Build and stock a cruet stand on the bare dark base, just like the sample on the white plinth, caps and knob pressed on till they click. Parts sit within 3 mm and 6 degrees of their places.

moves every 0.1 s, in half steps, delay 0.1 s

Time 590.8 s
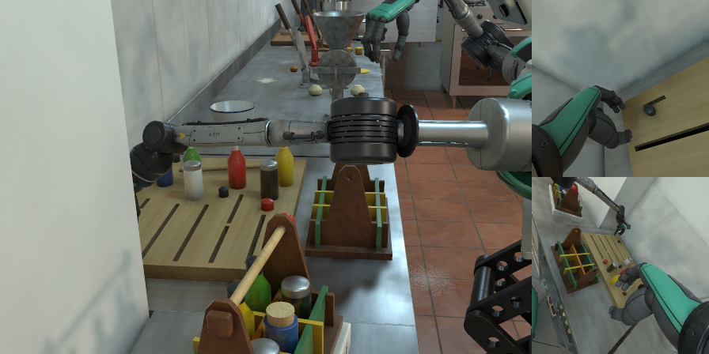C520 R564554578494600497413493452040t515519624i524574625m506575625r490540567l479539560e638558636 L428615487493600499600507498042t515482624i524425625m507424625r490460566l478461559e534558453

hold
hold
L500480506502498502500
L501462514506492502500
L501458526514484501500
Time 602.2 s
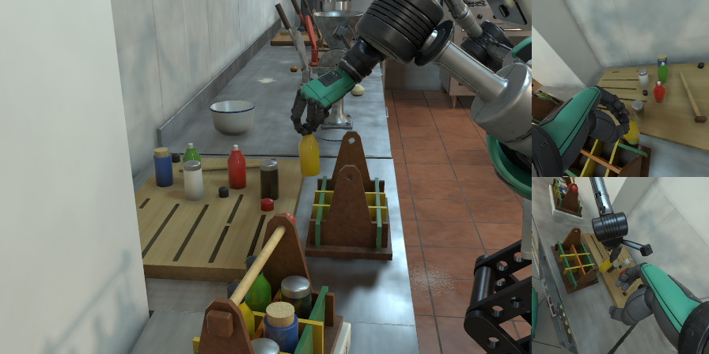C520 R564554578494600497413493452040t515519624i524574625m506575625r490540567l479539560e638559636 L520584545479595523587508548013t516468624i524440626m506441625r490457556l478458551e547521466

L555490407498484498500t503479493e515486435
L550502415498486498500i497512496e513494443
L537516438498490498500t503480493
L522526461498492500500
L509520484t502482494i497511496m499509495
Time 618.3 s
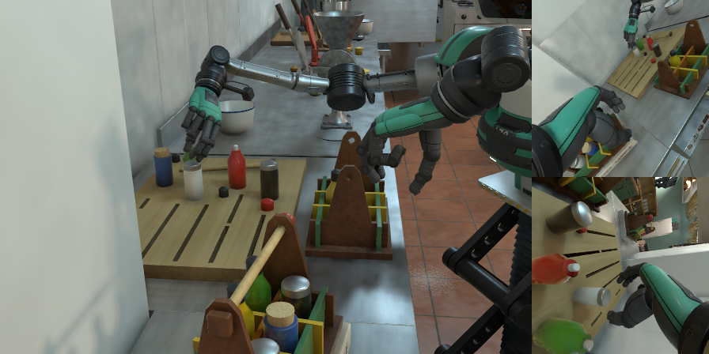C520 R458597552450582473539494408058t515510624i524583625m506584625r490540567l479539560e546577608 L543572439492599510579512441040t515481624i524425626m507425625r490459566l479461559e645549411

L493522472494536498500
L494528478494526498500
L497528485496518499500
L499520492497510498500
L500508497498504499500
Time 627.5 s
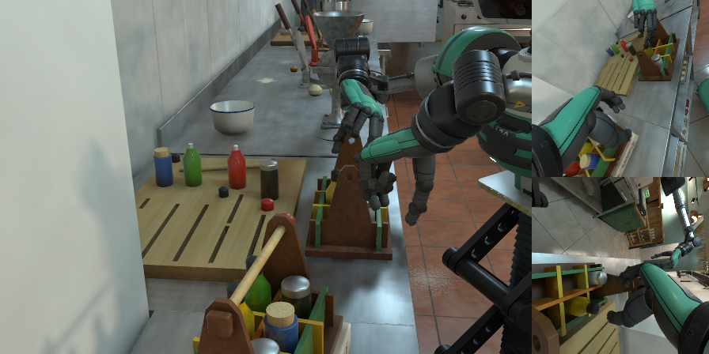C520 R537588521456585471551497414059t515510624i524584626m506584625r490540563l478540558e557584628 L542579432496600506559507420040t515481624i524425626m507425625r490459566l479461559e637549412

R437500583501542496500r500500502
R425502578501540496500
R414502576500540497500
R405502568498540496500
R401500563498538496500
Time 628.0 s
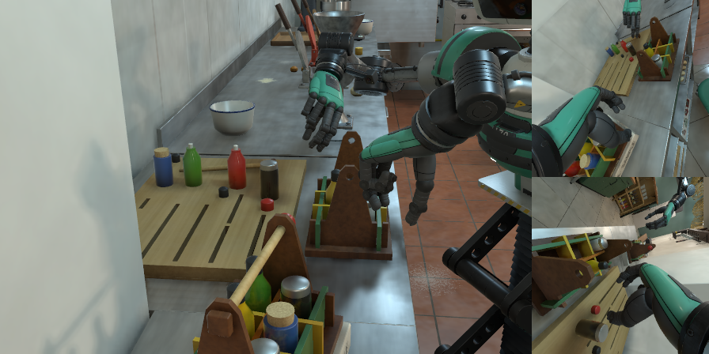C520 R519588543452587487518495402059t515510624i524584626m506584625r490540566l479539560e568578642 L542579432496600506559507420040t515481624i524425626m507425625r490459566l479461559e637549412

R397500555500536497500
R394500550501534498500e482500484
R389502543501532498500
R387500539498530499500
R388502535498530499500
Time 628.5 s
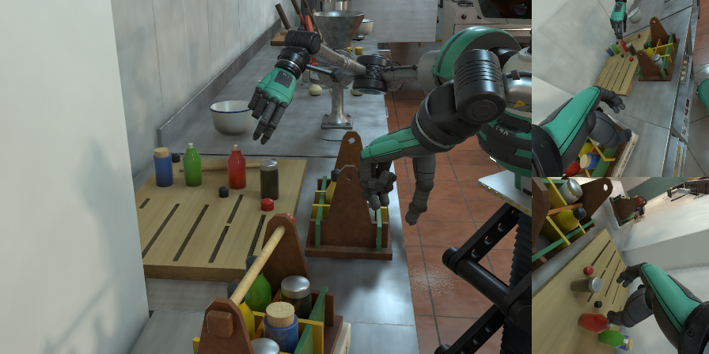C520 R493589557453588501487494401059t515510624i524584626m506584625r490540566l479539560e566577640 L542579432496600505559507420040t515481624i524425626m507425625r490459566l479461559e637548412

R386502534501530498500
R386502531501528498500
R384504530500528500500
R385508528500528500500
R387510529500526500500
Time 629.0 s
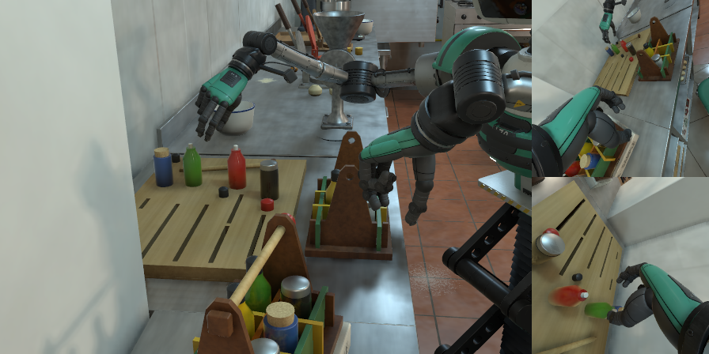C520 R465590567457590512463494407059t515510624i524584626m506584625r490540566l479539560e556579628 L542579432496600505559507420040t515481624i524425626m507425625r490459566l479461559e637548412

R394514527500524500500
R403522524500524500500
R427528517502518501500
R453530509502510501500
R478520503500504503500
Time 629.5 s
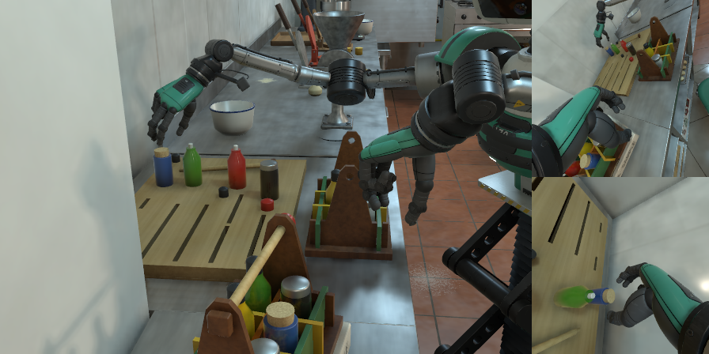C520 R440595574462591519444495417059t515510624i524584626m506584625r490540566l479539560e546574610 L542579432496600505559507420040t515481624i524425626m507425625r490459566l479461559e637548412

R493506500500502503500
hold
hold
hold
hold
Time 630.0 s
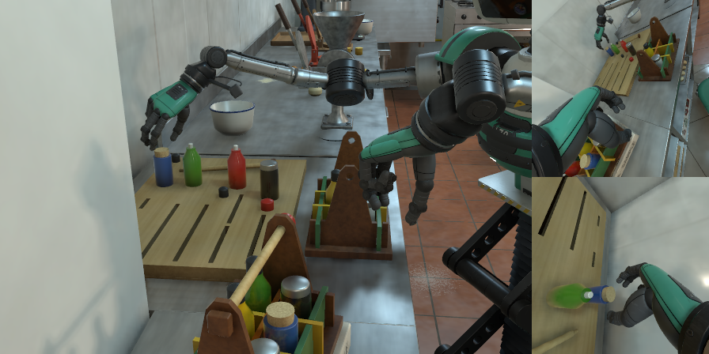C520 R437597575462590521442494418059t515510624i524584626m506584625r490540566l479539560e545574607 L542579432496600505559507420040t515481624i524425626m507425625r490459566l479461559e637548412

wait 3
R501498498
hold
hold
R500498500
hold
hold
R500518497t500505500i499495500m501495500
R501536496
R501548496m500495500
R501542498t500504500i500495500m500495500
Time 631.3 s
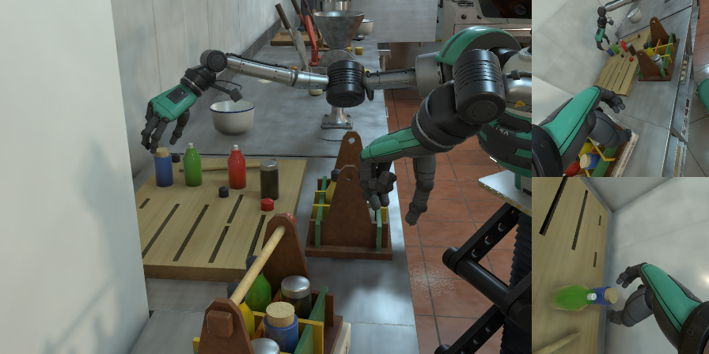C520 R437600574462590521443494418052t515513624i524580626m507580626r490540566l479539560e545576607 L542579432496600505559507420040t515481624i524425626m507425625r490459566l479461559e637548412

R500526500499498502500t500504500i500495500m500495500
R500510500t500504500i500495500m500495500
Rt500504500i500494500m500495500
Rt500504500i500494500m500494500
Rt500504500i500494500m500498500
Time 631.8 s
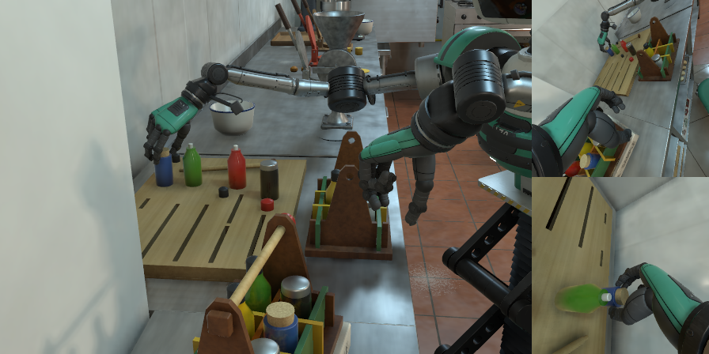C520 R437606573461590520443494418040t515519625i523573626m506573626r490540566l479539560e546579608 L542579432496600505559507420040t515481624i524425626m507425625r490459566l479461559e637548412

Rt500504499i500498499m500498499
Rt501512498i500495499m500495498r500501498l500500498
R502498501t502518496i499492498m500492497r500500497
R500490500t502519496i499491498m500491497l501500497
R500476500t501519496i499489498m499490497r500500497l501501497
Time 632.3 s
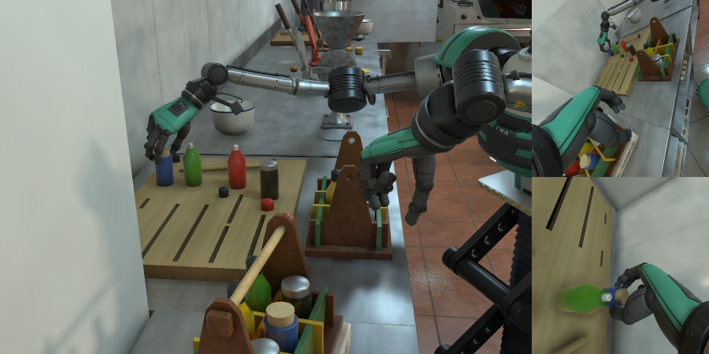C520 R437606573461590520443494418036t515520624i524571626m507571625r490540564l479539558e546579608 L542579432496600505559507420040t515481624i524425626m507425625r490459566l479461559e637548412

R502444497r500500497
R509418494500498500500l501500498e493460502
R520396487500492500500r500500497l500500498
R529394482500488500500
R542396472500482500500t502520495r500501497l500500498
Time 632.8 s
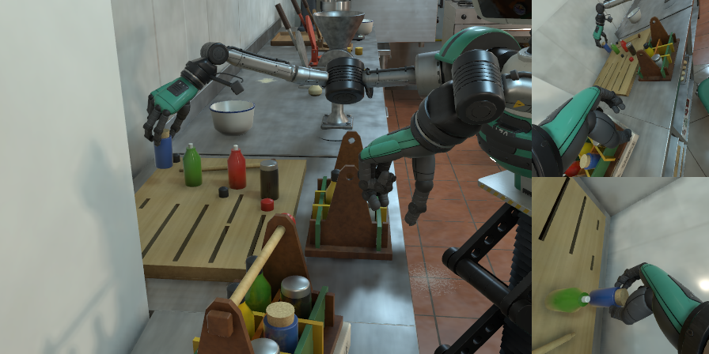C520 R439592572461590519445494417035t515520624i524570626m506571625r490540560l479540555e545572608 L542579432496600505559507420040t515481624i524425626m507425625r490459566l479461559e637548412

R554408463500476500500
R568422454498470499500r500501498l500501498
R577434448498468499500
R585448444501464498500
R589458442501462498500i498490497r500501499l500501499
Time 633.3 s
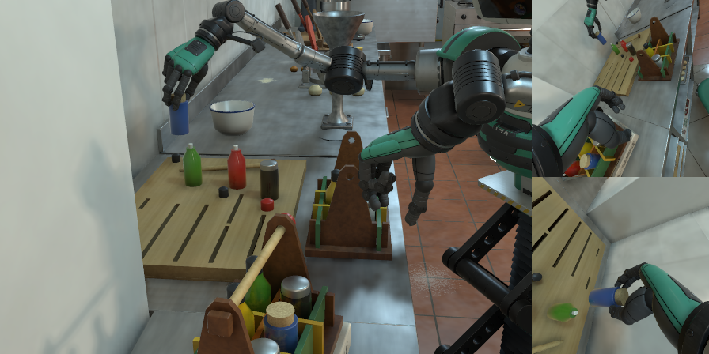C520 R453571562457590510464493407035t516521624i524570626m506571625r490541557l478541552e546567611 L542579432496600505559507420040t515481624i524425626m507425625r490459566l479461559e637548412

R595468442500462497500
R598474444498462499500e505508516
R600482448498462499500t501519496r499502499e507510518
R602486452500464497500e508510516
R605490455500466497500
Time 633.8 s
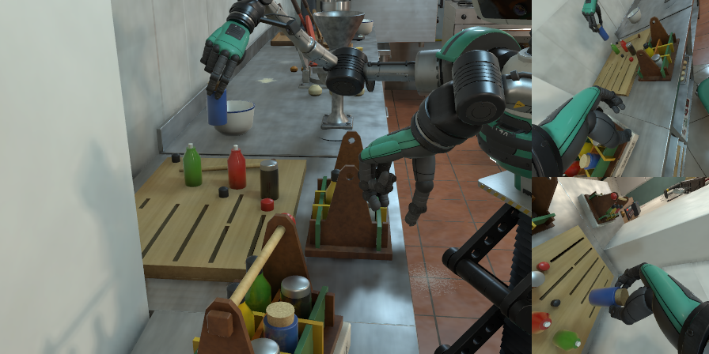C520 R476563548456590497495494400035t516521624i523571625m506571625r490542556l478542551e547569615 L542579432496600506559507420040t515481624i524425626m507425625r490459566l479461559e637549412

R607496459501466498500
R609502460501466498500
R609504463500468497500
R610508465500470497500
R610512468500470497500
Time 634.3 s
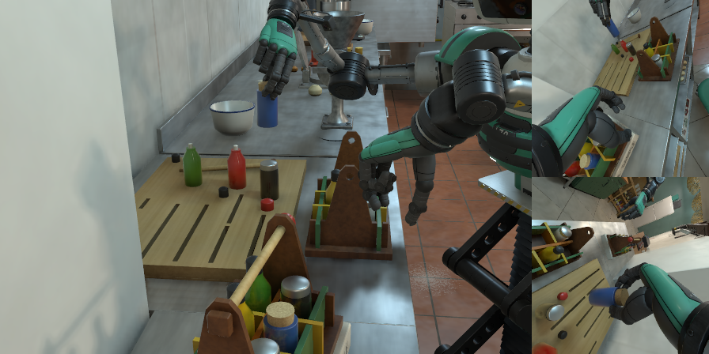C520 R502562537459590485523495403035t516520624i523570625m506570625r490543555l478542551e549573618 L542579432496600506559507420040t515481624i524425626m507425625r490459566l479461559e637548412

R610518468498470499500
R607526469500472497500
R603538471500472497500
R599550473500474497500e511528511
R589566475500476497500t500520496m501491498e517532518
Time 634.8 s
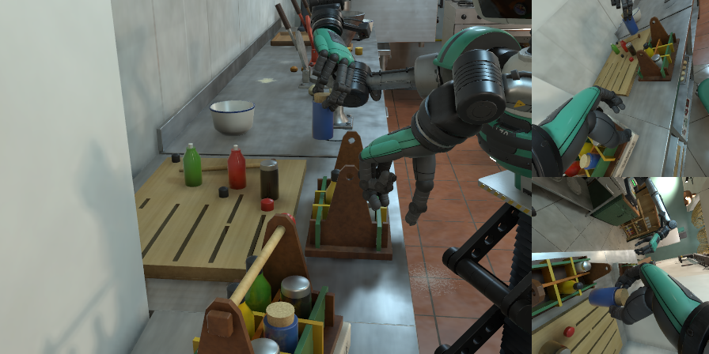C520 R529567529464590476546495411035t516520624i523570625m506570625r490543555l478542551e551579619 L542579432496600505559507420040t515481624i524425626m507425625r490459566l479461559e637548412

R574580479500480497500
R555588484498486499500
R536588490500490500500
R521574496
R510556497
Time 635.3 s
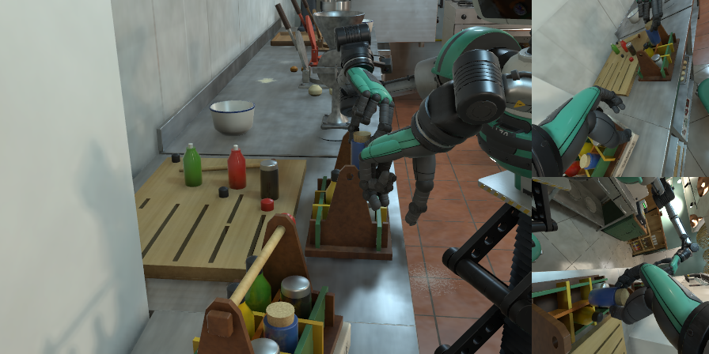C520 R546586524468590471558494419035t515521625i524570625m507571626r490543555l478542551e556588625 L542579432496600505559507420040t515481624i524425626m507425625r490459566l479461559e637549412

R503530500
hold
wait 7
R502500501
hold
R500500503t502520495m499491497
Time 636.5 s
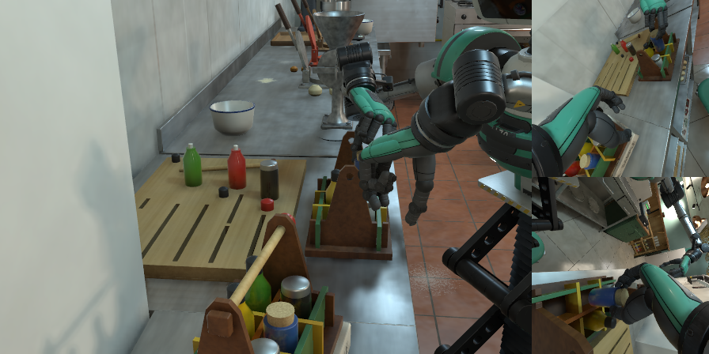C520 R547594523469590471559494420035t515521625i524570625m507571626r490543555l478542551e559591627 L542579432496600505559507420040t515481624i524425626m507425625r490459566l479461559e637549412

hold
hold
hold
R501502498
R501504496500498503500
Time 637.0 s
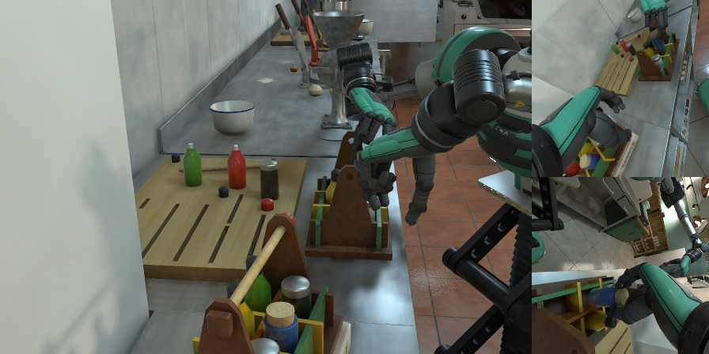C520 R547594524468590471559494420035t515521624i523571625m506571626r490543555l478542551e559590627 L542579432496600505559507420040t515481624i524425626m507425625r490459566l479461559e637549412

R501510496
R501514498
R502526501
R502534501
R500542500
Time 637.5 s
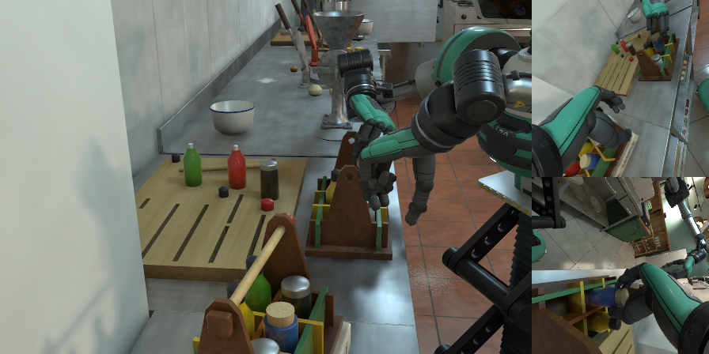C520 R547598523468590470560495420035t515521624i523571625m506571626r490543555l478542551e560592627 L542579432496600505559507420040t515481624i524425626m507425625r490459566l479461559e637549412

R500546500
R500542500
R502534501
R502522501
R500514500
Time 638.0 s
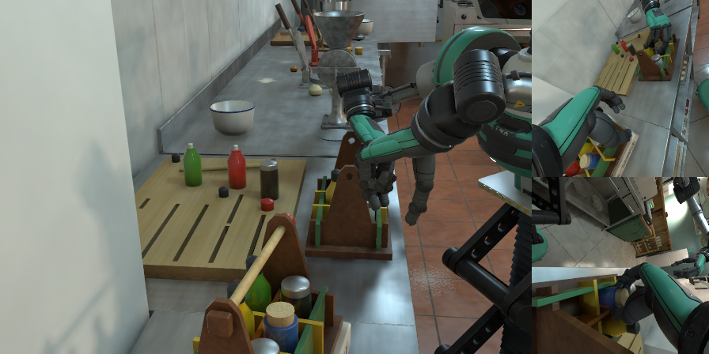C520 R547608523468590470560495420035t515521624i523571625m506571626r490543555l478542551e564595630 L542579432496600505559507420040t515481624i524425626m507425625r490459566l479461559e637549412

R500506500
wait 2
Rt501515497i499492499m500493498
R500500500t500505499i500497499m500497499
Rt500499500i500501500m500501500
R500498500t500499500i500501500m500501500
R500488500t500499500i500502500m500502500
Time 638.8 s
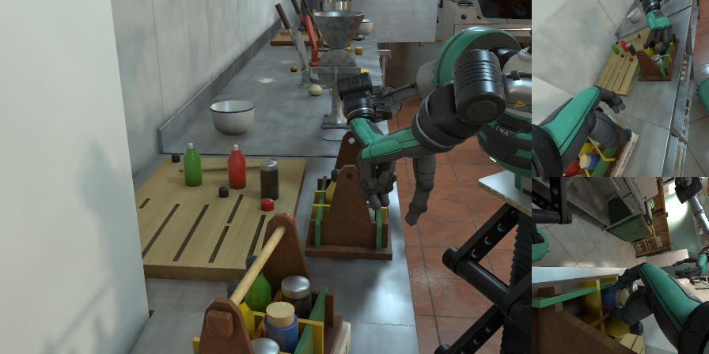C520 R547609523468590470560495420038t514519624i524572625m506572626r490543555l478542551e564595630 L542579432496600505559507420040t515481624i524425626m507425625r490459566l479461559e637549412

R500476500t500498500i500502500m500502500
R500464500t500495500i500506500m500506500r500499501l500499501
R499456502t500491500i500510500m500510500r500499502l500500503
R487442507502500497500t500493500r500498506l500499504
R471432515506500492500r500499504l501497504
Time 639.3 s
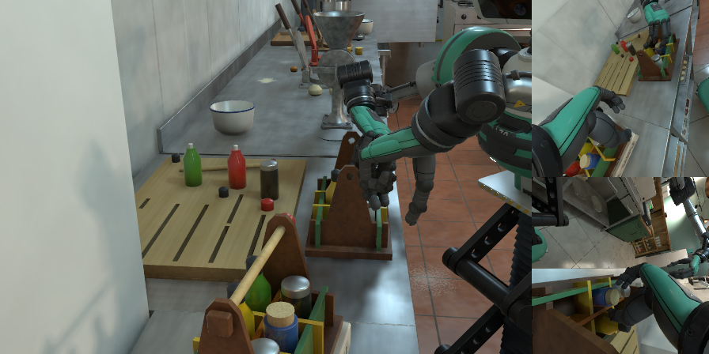C520 R547602523468590470560495420053t514513624i524580626m506580626r490542557l478541553e562594629 L542579432496600505559507420040t515481624i524425626m507425625r490459566l479461559e637549412

R444438527511502483500r500499507l501498505
R425452538515500477500r500499505
R409470546518500473500
R407482549518500473500r500500502l501500502
R404492550519502472500r500500501
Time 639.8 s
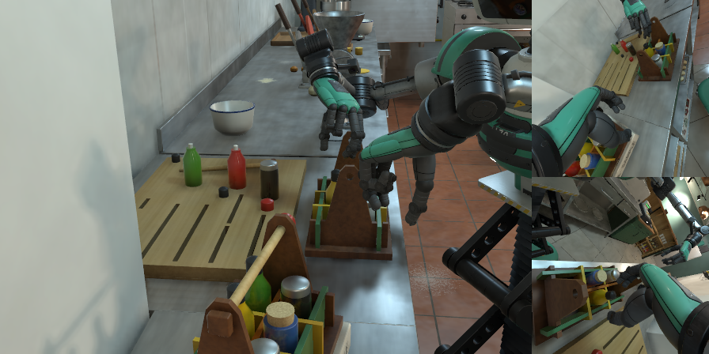C520 R531590532484597481559494420058t514510624i524583625m506583626r490540565l478539558e555588623 L542579432496600505559507420040t515481624i524425626m507425625r490459566l479461559e637549412

R404498550521502473500
R402506549521500473500
R405512548519500475500e469454451
R414520543518500476500e473444457
R425526538517500481500e477442457
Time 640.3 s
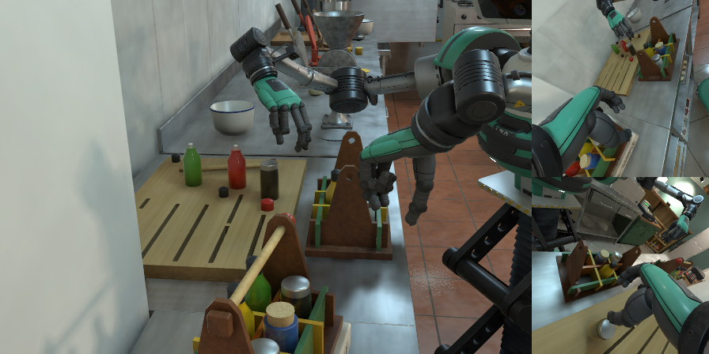C520 R508591545508600496557492418058t514510624i524583625m506583626r490540566l479539560e548580611 L542579432496600505559507420040t515481624i524425626m507425625r490459566l479461559e637549412

R448532528513500487500e485464463
R468532518508500493500
R487522507
R496510502
hold
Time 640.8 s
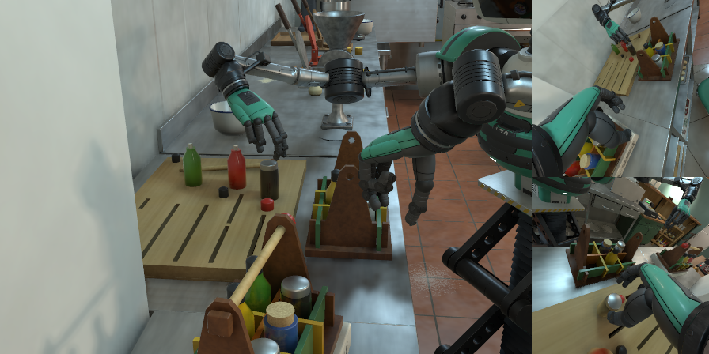C520 R499597551517598503557492418058t514510624i524583625m506583626r490540566l479539560e544572604 L542579432496600505559507420040t515481624i524425626m507425625r490459566l479461559e637548412

hold
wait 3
R497516500502502501500t501505500i500495500m500495500
R497532500
R497540500i500495500m500494500
R497534500t500504500i500495500m500494500
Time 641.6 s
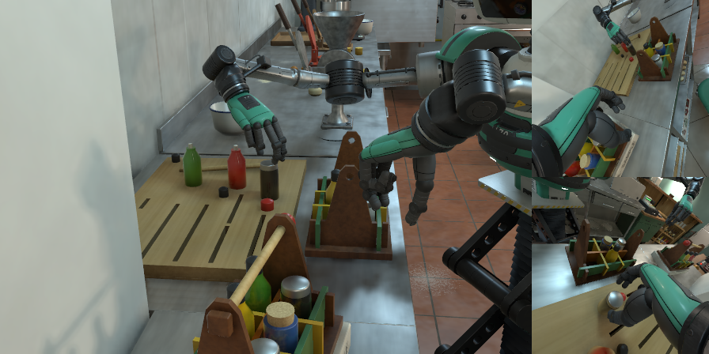C520 R499600551516599504556494417052t515513624i524580625m506580626r490540566l479539560e544574604 L542579432496600505559507420040t515481624i524425626m507425625r490459566l479461559e637548412

R498522499t500504500i500495500m500494500
R500508500t500504500i500495500m500494500
Rt500504500i500495500m500499499
Rt500504500i500495500
Rt500504500i500495500
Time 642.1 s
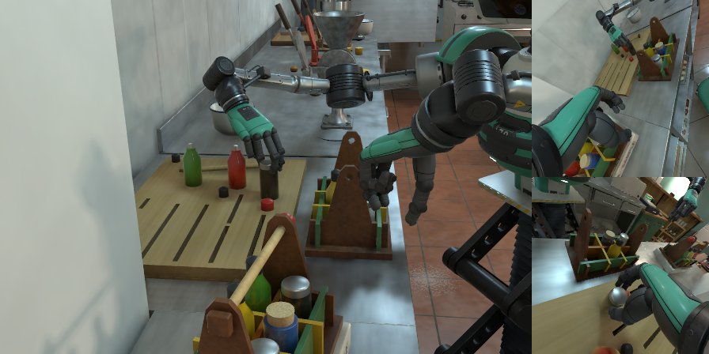C520 R498605551516599504556494417039t515519624i524572625m506572626r490540566l479539560e545576604 L542579432496600505559507420040t515481624i524425626m507425625r490459566l479461559e637548412

Rt500504500i500495500
Rt500501500i500499500
R500498500t500506499i499497499m500498500l500500499
R500490500t501512497i499494498m500495499r500500497l500500498
R503478500t501517496i499490497m500492498l501500497
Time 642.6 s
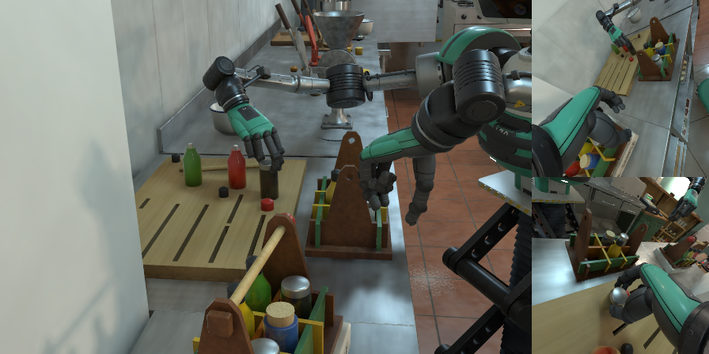C520 R498605551516599504556494417035t515521625i524570626m506574625r490540566l479539560e545576604 L542579432496600505559507420040t515481624i524425626m507425625r490459566l479461559e637548412

R517456498497496508500r500500497
R535442494495492516500t501511498r500500497l501501497
R554446491492486524500i499493499m500495499
R566460490491484528500r500500497l500500498e521504561
R573474490490480530500t502514497i499492499m500494499r500500497l500500498e524506564
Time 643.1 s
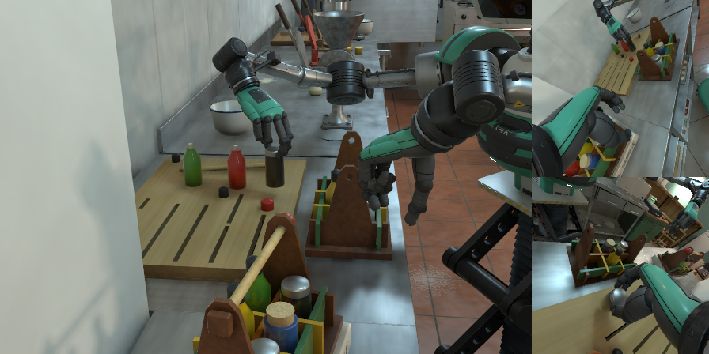C520 R504595549506600501561497421030t515524624i524567625m506571625r490540561l479540555e546575610 L542579432496600506559507420040t515481624i524425626m507425625r490459566l479461559e637548412

R580480488491478528500t502516496i499491498m500493498l500500498e526506558
R591482484494476521500t502517496r500501497l500501498
R599480483499474512500t502518495i498489497m500491497l500501498
R597480481505472496500
R590482481511474483500
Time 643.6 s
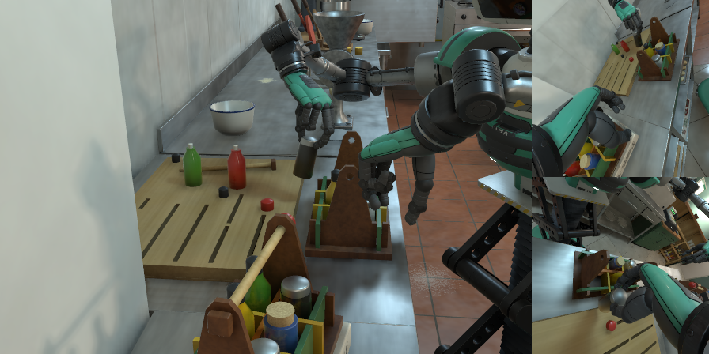C520 R523590546485599495574508434029t515525624i524567626m506571625r490541557l478540552e552576622 L542579433496600506559507420040t515481624i524425626m507425625r490459566l479461559e637549412

R576486480515476474500r500501499l500501499e483492467
R566492483517480471500e483482469
R557500485516482472500e485486471
R550510488514484475500r499502499e489502474
R537524491510488480500
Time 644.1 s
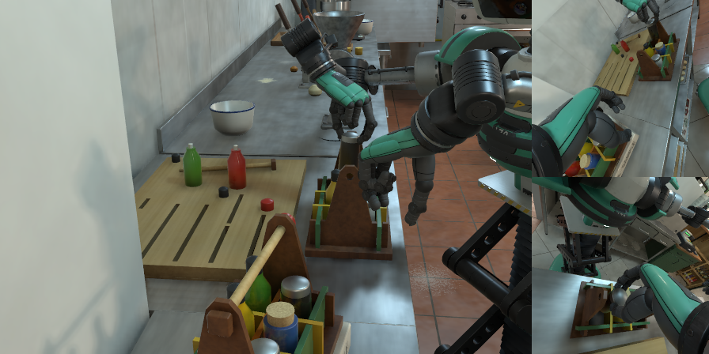C520 R543587542504600506586499450029t516525624i524567626m506570625r490542556l478542551e548574616 L542579432496600505559507420040t515481624i524425626m507425625r490459566l479461559e637548412

R522532494507494488500
R510524497
R503508500
hold
hold
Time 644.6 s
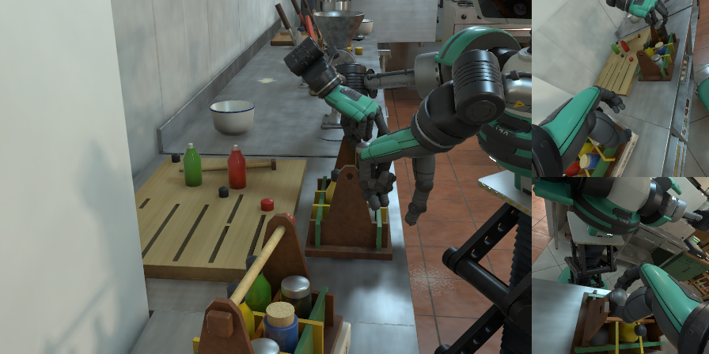C520 R548592541513599511589494454029t516525624i524567626m506570625r489543556l478542551e548577614 L542579433496600505559507420040t515481624i524425626m507425625r490459566l479461559e637548412

hold
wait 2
R502498501501500506500
R503500500501500508500
R503504500501500508500
R502512501
